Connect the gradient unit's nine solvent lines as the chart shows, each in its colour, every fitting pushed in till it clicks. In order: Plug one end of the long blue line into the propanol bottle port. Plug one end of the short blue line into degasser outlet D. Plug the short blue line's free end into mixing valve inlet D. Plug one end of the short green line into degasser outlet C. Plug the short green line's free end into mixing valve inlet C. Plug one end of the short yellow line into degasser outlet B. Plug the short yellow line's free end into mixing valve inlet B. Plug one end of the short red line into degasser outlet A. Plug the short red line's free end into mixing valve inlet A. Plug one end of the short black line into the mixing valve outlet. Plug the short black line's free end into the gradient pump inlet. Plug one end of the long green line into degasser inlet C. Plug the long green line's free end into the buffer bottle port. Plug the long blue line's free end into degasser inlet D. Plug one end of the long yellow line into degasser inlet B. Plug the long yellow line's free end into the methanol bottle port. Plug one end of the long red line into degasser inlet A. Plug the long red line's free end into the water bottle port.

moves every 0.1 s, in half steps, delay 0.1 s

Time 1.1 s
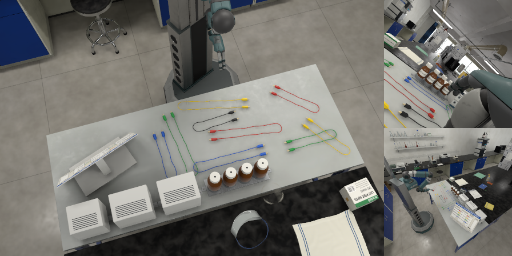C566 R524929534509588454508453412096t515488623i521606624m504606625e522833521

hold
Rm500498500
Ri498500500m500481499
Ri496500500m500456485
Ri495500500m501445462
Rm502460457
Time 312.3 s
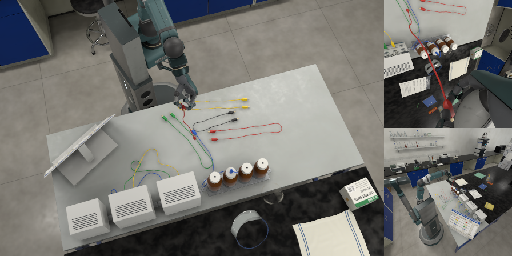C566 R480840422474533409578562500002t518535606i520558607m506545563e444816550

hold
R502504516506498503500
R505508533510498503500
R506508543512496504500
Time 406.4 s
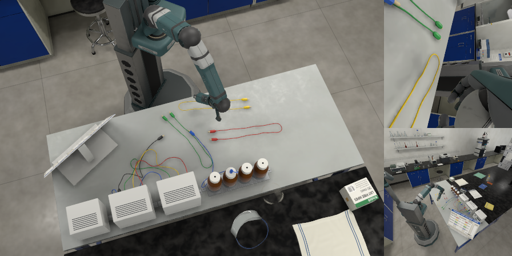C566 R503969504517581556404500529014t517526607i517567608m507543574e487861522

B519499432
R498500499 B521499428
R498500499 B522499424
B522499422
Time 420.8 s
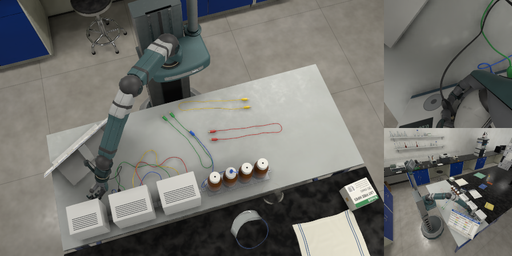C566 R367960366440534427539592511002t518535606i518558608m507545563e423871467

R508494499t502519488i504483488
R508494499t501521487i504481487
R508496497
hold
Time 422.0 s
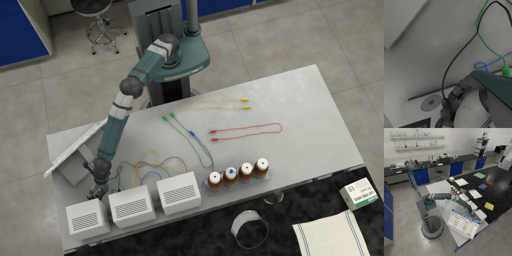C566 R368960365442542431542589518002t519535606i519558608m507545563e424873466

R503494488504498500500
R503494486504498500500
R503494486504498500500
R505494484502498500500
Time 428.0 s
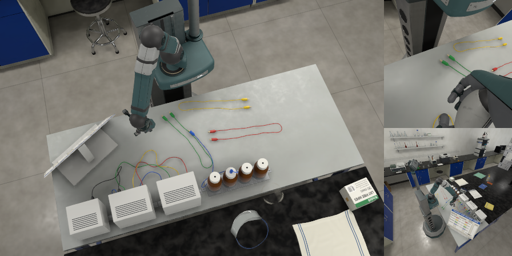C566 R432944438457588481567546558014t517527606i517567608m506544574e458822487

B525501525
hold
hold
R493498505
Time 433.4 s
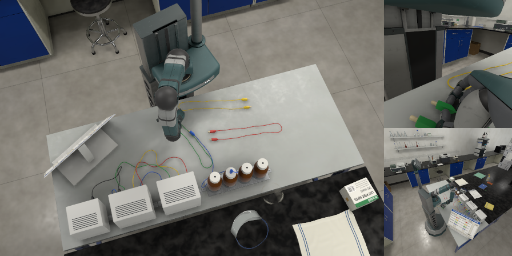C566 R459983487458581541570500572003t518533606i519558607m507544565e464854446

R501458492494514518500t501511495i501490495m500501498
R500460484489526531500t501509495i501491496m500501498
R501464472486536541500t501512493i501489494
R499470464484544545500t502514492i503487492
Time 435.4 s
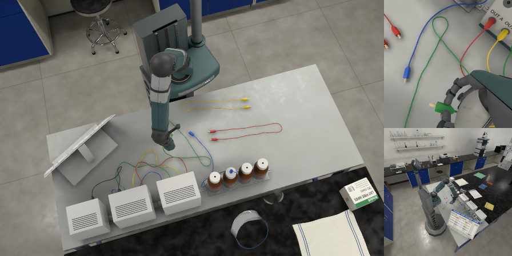C566 R456963447492565575518575437003t517534607i522557608m506545562e461831468

R494494455481562512500t503517490i503485490
R494494455481562512500t503519488i504483489
R496494453479562508500t503521487i504482488
R496494453479562506500
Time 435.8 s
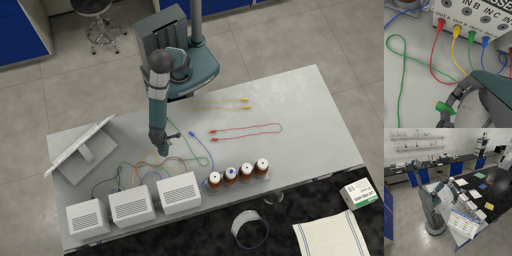C566 R456962437517575564480566428003t518533607i518558608m506545562e460829471

R496496455480562504500t503521486
R496496455478562502500
R496496453478562500500
R496496453476562498500
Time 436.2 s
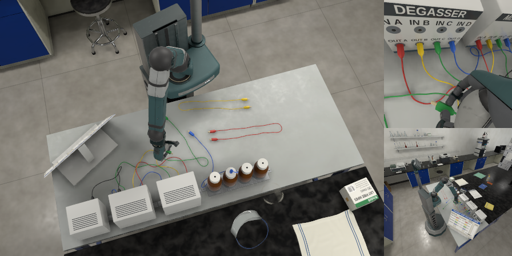C566 R456962425540584535443553438003t518533607i519558608m506545562e460827473

R498498454474562496500
R500498456474560494500
R502500456475558490500
R504502456475556488500
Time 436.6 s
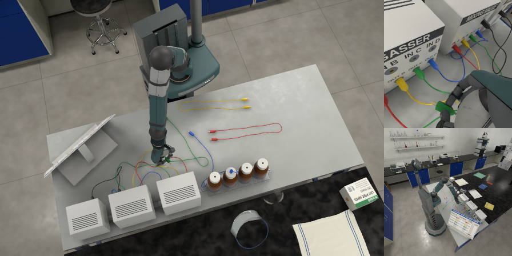C566 R456961415551586504424547456003t518534607i519558608m506545562e461827473

R506502458477550486500
R506500462479542486500
R508500463485528491500
R510500463493514493500
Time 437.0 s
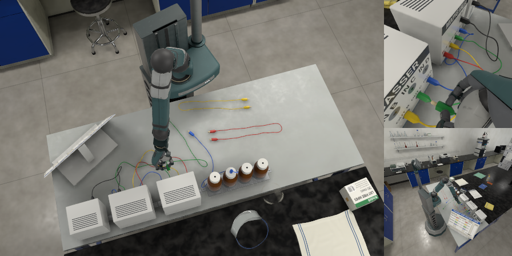C566 R457961405554579472416549478003t518534607i519558608m506545562e462829470

R508500475t502519488i503483489
R503500490t502515491i503486492
Rt501511493i502490494m500500499
R500500500t501510494i502491495
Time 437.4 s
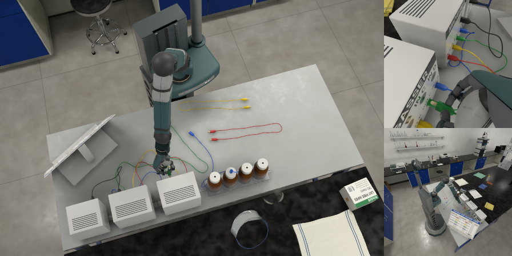C566 R459961399554577466416551482003t518533607i518558608m506545562e462830468

Rm500500501
Rm500500501
hold
R498500502
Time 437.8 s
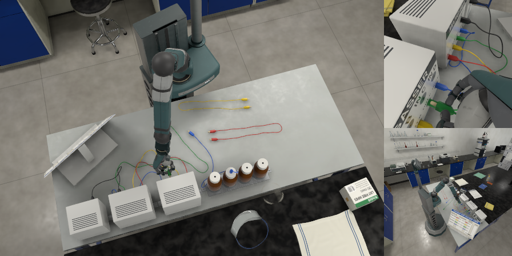C566 R459961399554577466416551482003t518533607i519558608m506545562e462830468

hold
R498500500
hold
hold
R501498490496496502500
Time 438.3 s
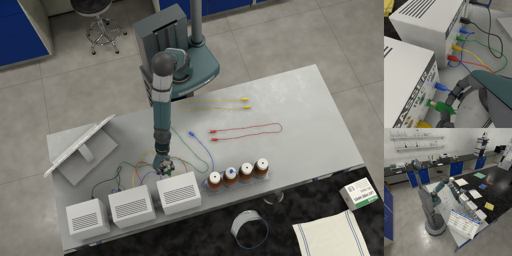C566 R459961399554577466416551482003t518533607i519558608m506545562e462830468

R504496480492494503500
R504496480
R503498486
R503500490
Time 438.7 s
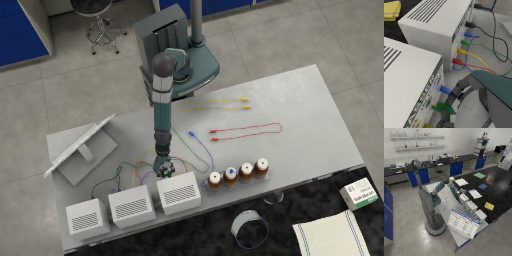C566 R459960396554576464416549478003t518533607i519558608m506545562e463831467

R503500492
R503500494
R500500496
Rt501512493i501489494
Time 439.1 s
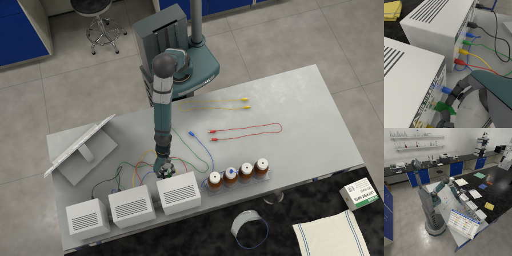C566 R460960395554576465416549477003t517533607i519558608m506545562e463831467

Rt502514492i502487493
Rt503516490i503486491
R500500498t503519488i504483489
R501500494t503521486i504481487
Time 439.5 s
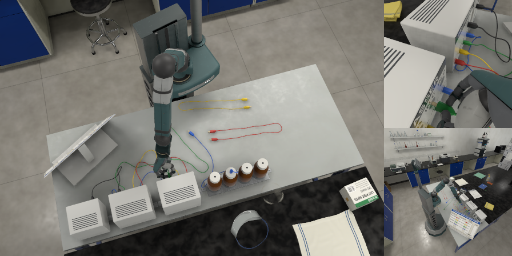C566 R460960395554576464416549477003t517533607i518558608m506545562e463831467

R503500488502502498500
R503500486504504496500
R503500486
R503498486502502498500
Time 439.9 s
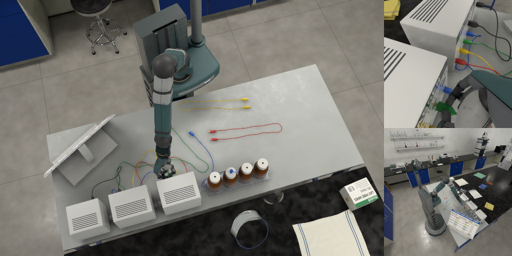C566 R460960394555576465416551480003t516534607i519558608m506545562e463832466

R503498486502502498500
R504500484502502498500
R506500482502502498500
R504500482502502498500
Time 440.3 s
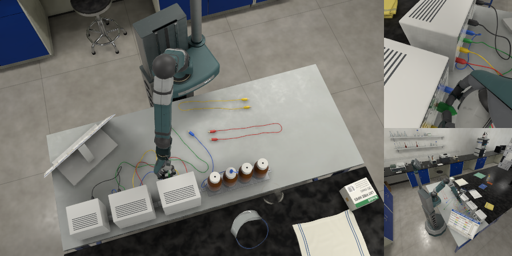C566 R460960393555576465417552482003t515534606i519558608m506545562e463832466

R504498482
R504500482
R503498486
hold
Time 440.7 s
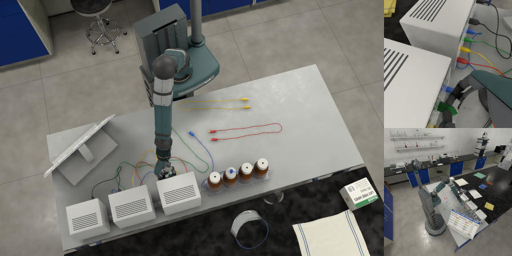C566 R461960392556576466417553484003t515535606i519558608m506545562e463832465

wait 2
R501500494
R500500500500500500500
R500500502
R500500502
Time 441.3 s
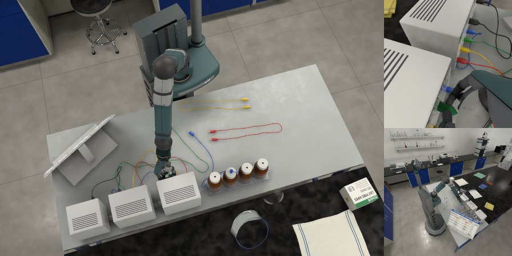C566 R461960392555576465417553484003t515535606i519559608m506545562e463832465

R500500500500500500500
Rt503515492i502485491
Rt501505497i500494497
Rt500499500i500501500
Rt500497500i500503500
Rt500494500i500505500
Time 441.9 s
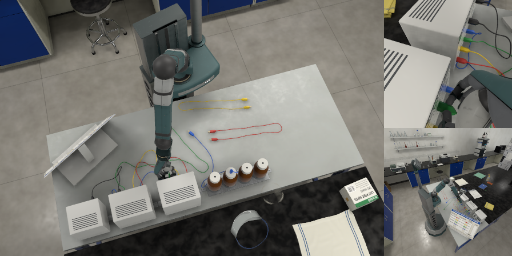C566 R461960392555576465417553484003t515534606i519559608m506545562e463832465

Rt501493501i499506500m500499505
Rt502497500m500499506
Ri499502500m500500506
Rt501501500m500500506
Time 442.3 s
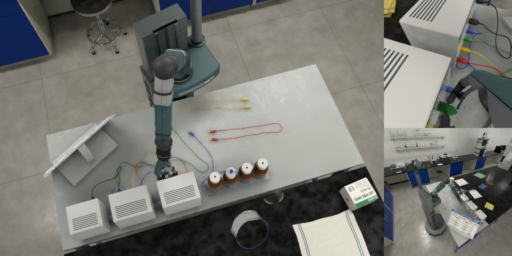C566 R461960392555576465417553484013t517528607i518566608m506544567e463832465

Rm500499505
Rm500499504
hold
hold
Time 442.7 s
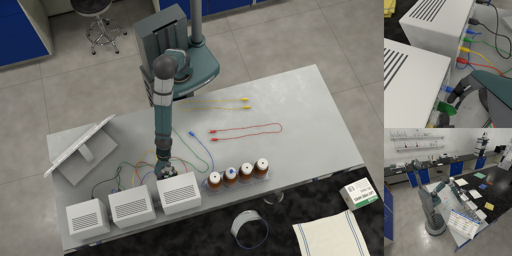C566 R461960392555576465417553484012t517528607i518566608m506543573e463832465

R485480509500504500500t500499500i500501500m500500501
R472462517502504500500
R470458523507486507500
R475466526515464513500t500499500
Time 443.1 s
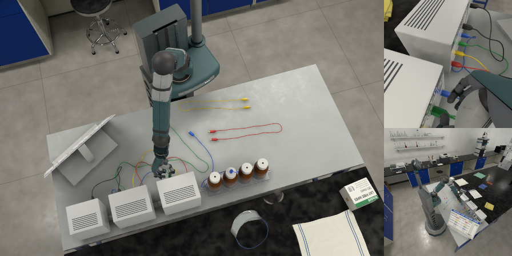C566 R457955395554576466416553485013t517528607i518566608m506543574e463830469

R479476532521450516500
R482482540523442516500
R484488545523438514500
R488494545523438510500
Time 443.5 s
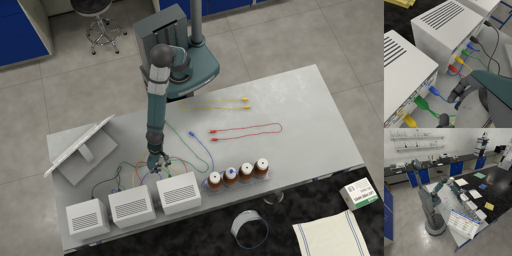C566 R452951404551586502422547458013t517527607i518567608m506543574e461826475

R491498547523438508500
R493500548522438506500
R496502546520436504500
R498506546520436502500
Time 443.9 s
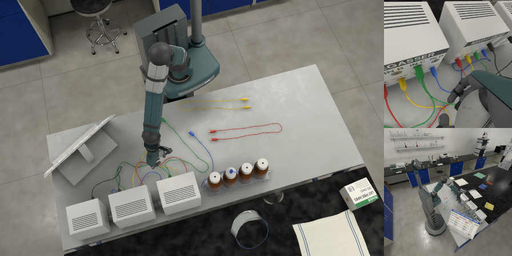C566 R450951416538585535444552435013t517527607i518567608m506543574e460826476

R498508546518436500500
R499508548518436498500
R499508548518436496500
R500508546517436494500
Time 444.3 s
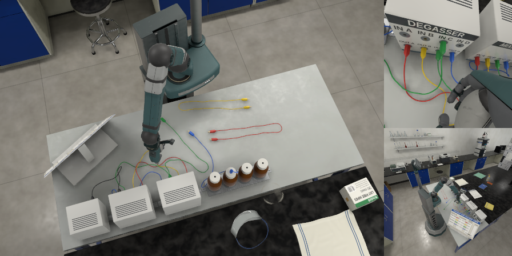C566 R450952425520580557474560424013t517527607i518567608m506543574e459826475

R500510546517436492500
R501512548515436489500
R501512550515438489500
R503512551513438487500
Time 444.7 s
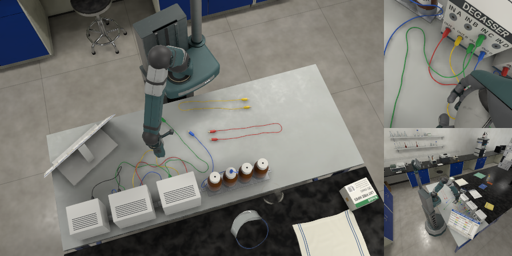C566 R449954437492572569517569430013t517527607i518567608m506543574e459827473

R501512550513436485500
R501514550514436483500
R501514550514438481500
R501514550514440479500
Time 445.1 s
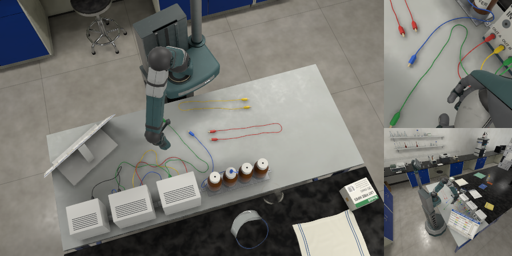C566 R448957448469568566553571453013t517527607i518567608m506543574e459828472

R501514550512440477500
R501516552512440475500
R501518552511440473500
R501518552511442471500
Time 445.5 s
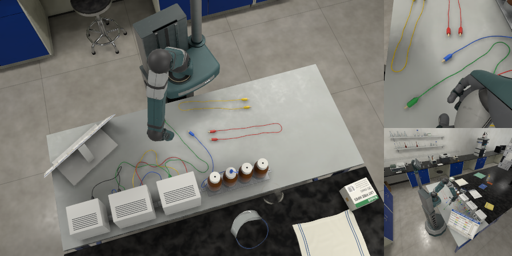C566 R448960457455569557576563483013t517527607i518567608m506543574e459829471

R499518552509444469500
R499520554509444467500
R499522552509446465500
R499524552508448461500
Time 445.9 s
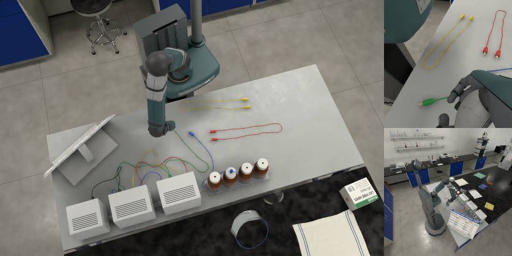C566 R447964467451577542587544521013t517527607i518567608m506543574e457831469

R497528552508450459500
R497532548506452456500
R496534540504458458500
R497538530502464460500
